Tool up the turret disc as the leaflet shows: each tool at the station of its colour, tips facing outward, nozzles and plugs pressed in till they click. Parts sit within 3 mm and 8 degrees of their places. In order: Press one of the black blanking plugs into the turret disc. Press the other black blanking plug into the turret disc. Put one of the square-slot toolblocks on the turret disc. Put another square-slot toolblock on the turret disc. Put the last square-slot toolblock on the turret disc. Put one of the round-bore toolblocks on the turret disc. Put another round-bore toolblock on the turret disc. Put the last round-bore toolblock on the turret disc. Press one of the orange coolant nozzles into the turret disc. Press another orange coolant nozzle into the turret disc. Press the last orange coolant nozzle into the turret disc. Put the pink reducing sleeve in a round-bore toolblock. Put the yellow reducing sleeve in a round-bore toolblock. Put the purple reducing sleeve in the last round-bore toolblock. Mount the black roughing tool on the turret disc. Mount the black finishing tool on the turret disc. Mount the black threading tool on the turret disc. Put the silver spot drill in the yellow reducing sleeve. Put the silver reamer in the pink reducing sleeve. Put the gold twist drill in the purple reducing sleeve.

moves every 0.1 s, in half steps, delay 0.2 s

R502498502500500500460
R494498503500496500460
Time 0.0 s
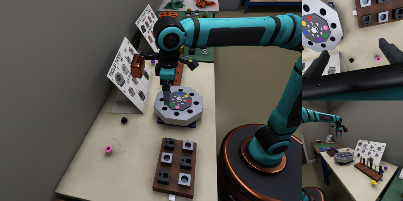C544 R509618384500600500482500402110

R485500509500490500460
R463516519500480498462
R438540530499468496500
R417568541501458492500
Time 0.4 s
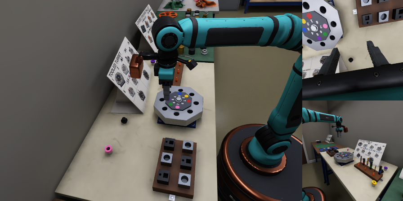C544 R507618385500600500485500401051

R405586547501450492500
R402594548500448492500
R402598550500448494500
R402600551501450494500
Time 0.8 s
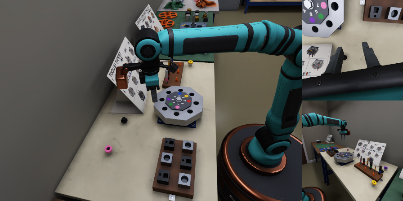C544 R492630392505600501511500401042

R403602550503450495500
R403602549504450495500
R405604548504450495500
R407604548505452496500
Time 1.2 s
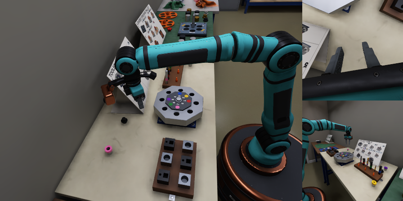C544 R474648401508600504542500409042

R410604547503454495500
R420598540504460495500
R434590533503466497500
R456568521503476500500
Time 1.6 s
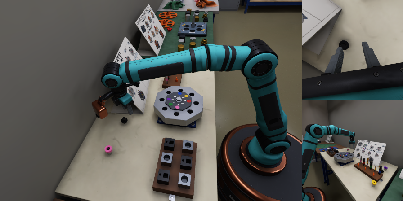C544 R457667409510599509566500425042

R478548514
R494528508
R500512503
R501502502500500500500
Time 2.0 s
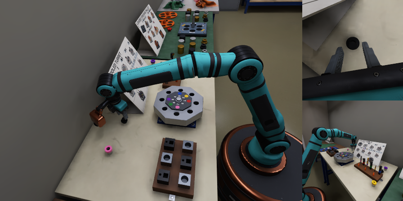C544 R450680412510599511576500435042

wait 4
R503496500
R503494500
hold
hold
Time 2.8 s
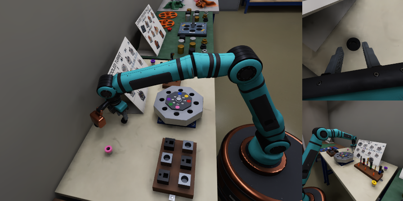C544 R450681413510599511576500435042

hold
R503514500
R504530502
R504534502
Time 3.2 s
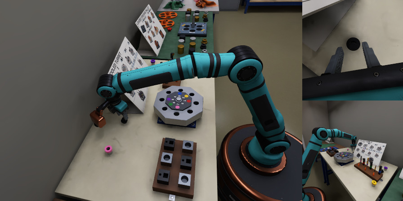C544 R450680413510599511576500435042

R503526500500500500467
R503514500
hold
hold
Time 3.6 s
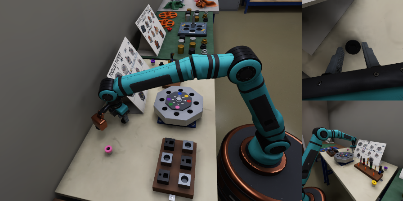C544 R450686413510599512576500435029

R501498502
R503484500500498500500
R510466500500496500500
R534436498500486500500
R562416497500474500500
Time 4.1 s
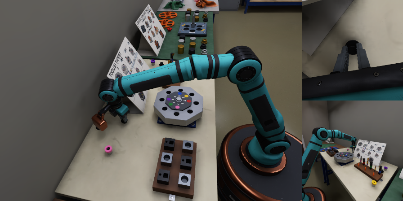C544 R450686413510599512576500435018

R594408499500458500500
R617416505500448500500
R630428516500438500500
R634438529500434500500
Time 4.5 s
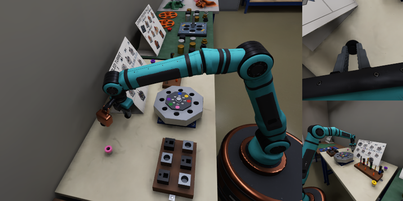C544 R459674412508599513585500447018

R633448545499430498500
R630456561500428498500
R623466577500426498500
R613474590500426500500
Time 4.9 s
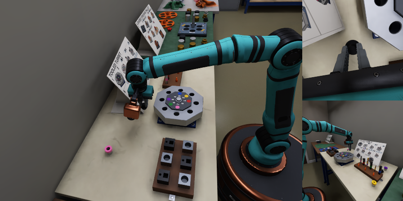C544 R482662416502599515599501484018

R600486601500432500500
R586496603500438498500
R566510592501450498500
R546522573503462499500
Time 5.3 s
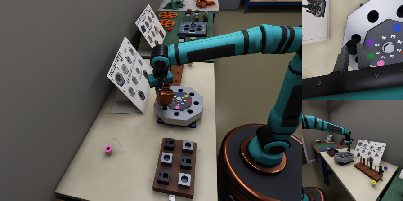C544 R504658434494599514594501533018

R526528544503478499500
R511528521
R504518505500498500500
R502508501
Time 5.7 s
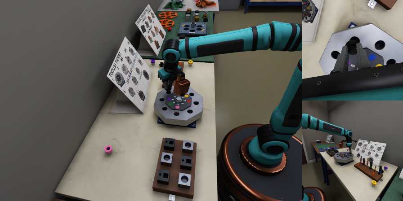C544 R512661445492599513585500553018

hold
hold
hold
hold
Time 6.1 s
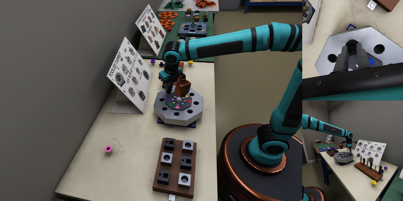C544 R512664446492599513585500553018

hold
R501498498
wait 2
R501500498
R501504498
R500508500
R500510500
R500510500
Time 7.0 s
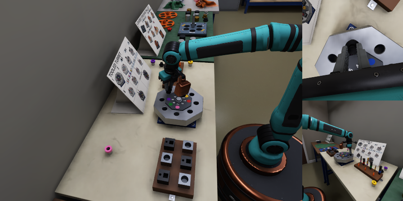C544 R512664445492599513585500553018

R501512498
R503510499
R503510499
R503510499
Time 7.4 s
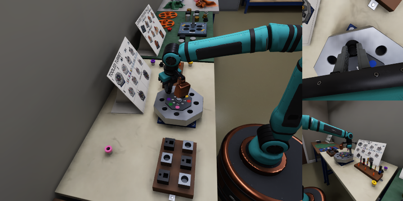C544 R511667446492599513585500553018

R501508498
R501508498
R501512498
R501514498
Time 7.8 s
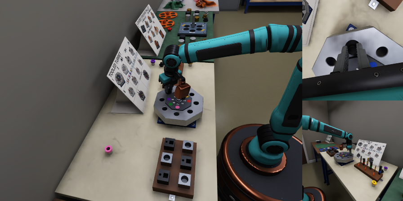C544 R512668446491599513585500553019

R501498498500500500500
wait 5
R501496498
hold
R501494498
hold
hold
R501494498500500500514
R501494498500500500513
hold
hold
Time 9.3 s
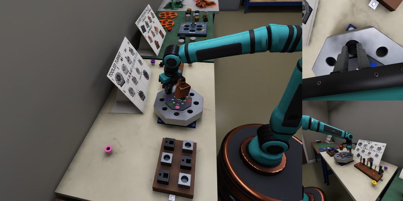C544 R512668446492599513585500553025

R501492498
R501478498
R496466509500502500500
R486460527498506499500
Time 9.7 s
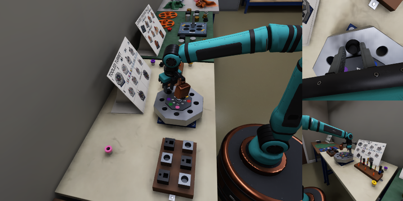C544 R511667445492599513585500553031

R471466558498512499511
R457478591497520498500
R450488617497526498500
R448498632495530497500
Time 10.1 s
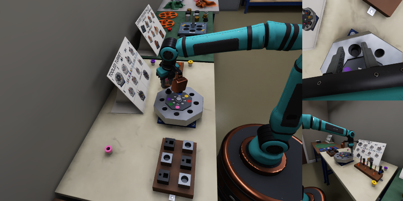C544 R507661454493599512588500548042

R455504637495532497500
R464510640495532497500
R473514642496532499500
R483516644496532499500
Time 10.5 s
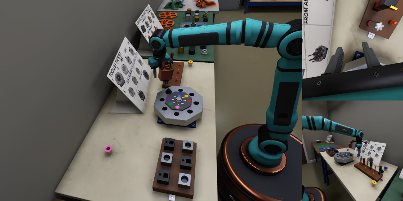C544 R499661475497600509594500533042

R492520643496532499500
R502522644496532501500
R511526642496530501500
R519528641496530500500
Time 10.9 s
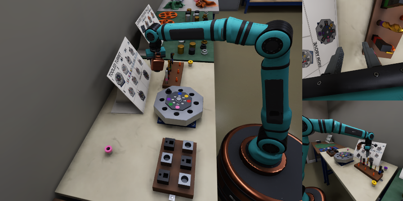C544 R496664500499600506599500514042

R528532636496530500500
R534536631496530500500
R537540617496526500500
R535544598498520500500
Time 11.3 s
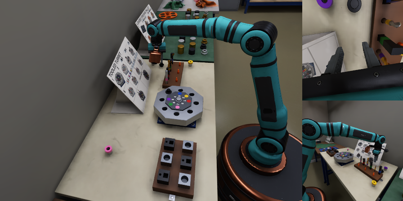C544 R499670525500600502600500495042

R526542568498514500500
R517534536
R508524513
R502512502
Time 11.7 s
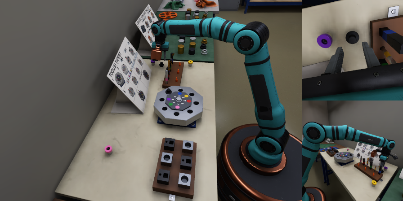C544 R505678542500600500599500483042

hold
hold
R502496498
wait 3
R502496498
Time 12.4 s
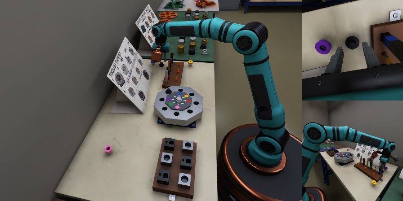C544 R505681543500600500598500482042

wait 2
R499512496
R499528496
R499534496
R502528498500502502467
R502514498
hold
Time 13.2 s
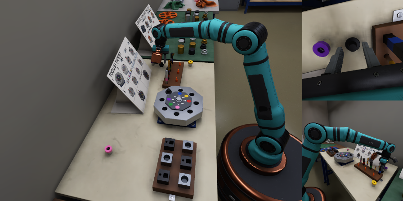C544 R505685543500600500598500482042

hold
hold
hold
R502494498
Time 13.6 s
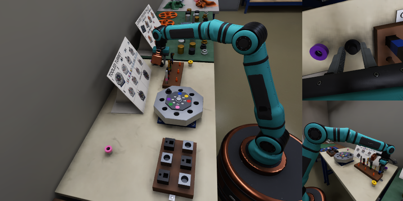C544 R505687543499600500598501481023

R502478498
R503456495
R504418487500498500500
R507388474500496500500
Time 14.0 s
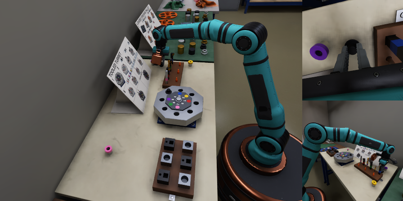C544 R505686543500600500598500481018

R511370451500492500500
R518368428500488500500
R524382401500484498500
R530398383500482498500
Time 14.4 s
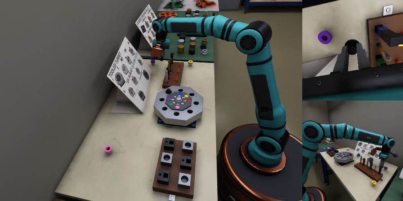C544 R506670539499600500599501484018

R531422366500480498500
R534438357500478500500
R536456350500476500500
R537468347500476500500
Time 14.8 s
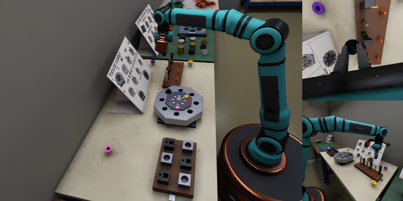C544 R510651520500600500600500494018

R537480347498476500500
R537490346498476500500
R536498345498476500500
R536506343498476500500
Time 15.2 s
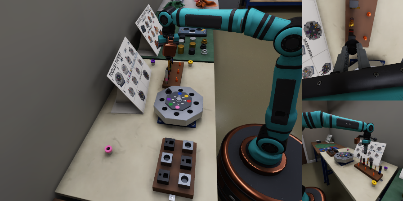C544 R516645493500600501600500509018

R538512344498476500500
R538516344498476500500
R538520345498476500500
R535526346498476499500
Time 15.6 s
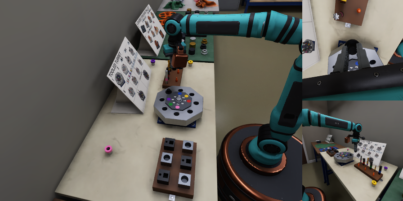C544 R523646463500600501597500525018

R535532347498476499500
R536536349497476501500
R534540352497476501500
R535544360497478501500
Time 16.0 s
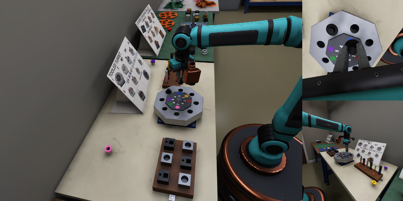C544 R529650439500600501593499537018

R529546378498480499500
R523544403498484499500
R514540439
R507534469
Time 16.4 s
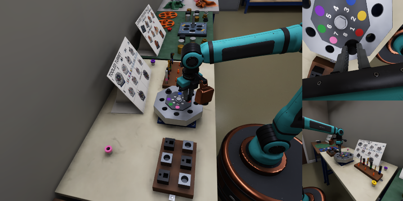C544 R534658415500600501587500550018

R504520490
hold
hold
hold
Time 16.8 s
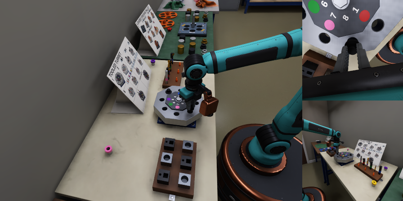C544 R536664407500600500585499553018

hold
hold
R501500503
hold
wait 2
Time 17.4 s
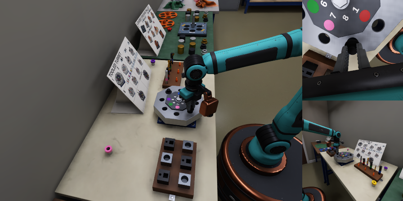C544 R536664407500600500585500553018

hold
R502502501
R502506501
R502510501
R502512501
R503512499
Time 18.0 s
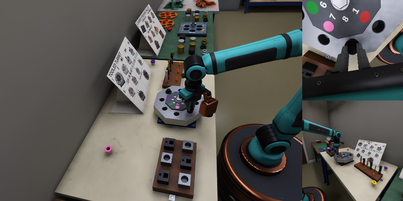C544 R536665407500600500585500553018

R503512499
R502514501
R502510501
R502508501
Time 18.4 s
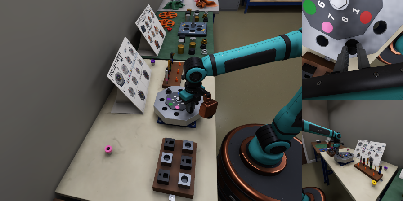C544 R536668407500600500585500553018

R502508501
R502510501
R502514501
R502498501500500500500
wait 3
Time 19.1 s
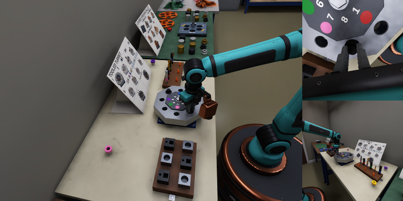C544 R536669407500600500585500553018

hold
hold
R501496503
hold
R501494503
hold
hold
R502498501
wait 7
R502498501500500500515
R502498501500500500513
hold
hold
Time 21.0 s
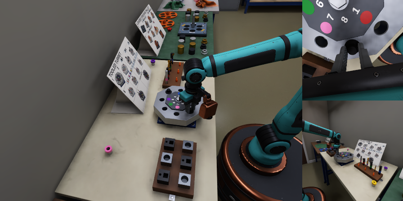C544 R536669407500600500585500553033

R503494499
R502482501502500501500
R500468496
R496460476502508501500
R491460450500518500527
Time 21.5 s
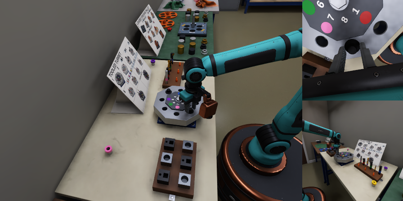C544 R536666407500600500585500553031

R483468412500530500500
R478478381500540500500
R475488359500548500500
R472494351499552502500
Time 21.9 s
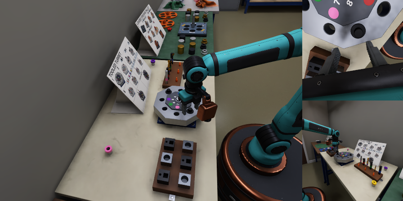C544 R534661397500600501591500542058

R473502349497552501500
R472508349498552501500
R472518351498552500500
R474526361498548500500
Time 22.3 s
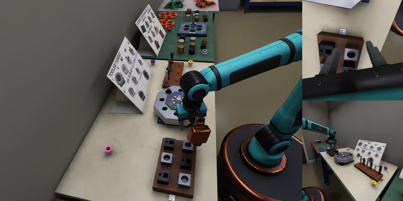C544 R528661368500600501600500508058

R479536382498540500500
R486540409498532502500
R491540447
R498532476
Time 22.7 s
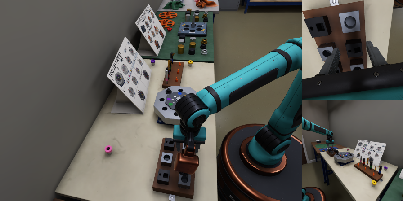C544 R524666348501600501599500484058

R501520496498502500500
R502508500
hold
hold
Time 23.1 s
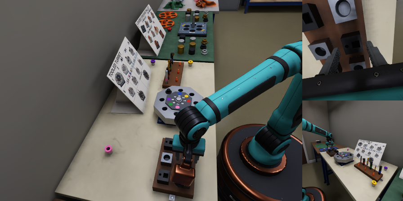C544 R523671343500600501598500478058

R502500502
R503510503
R503522503
R501532504
R500536502
